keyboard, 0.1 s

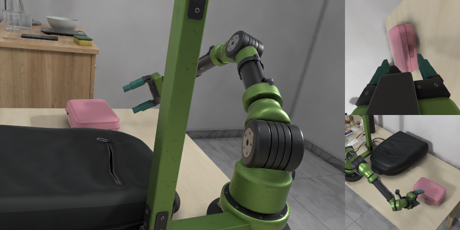R -96 318 960, -85 47 -24, 42 88 22, 78. Camera 423, 5 35 94, 99 -15 0

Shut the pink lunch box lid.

> d4 r7 z16
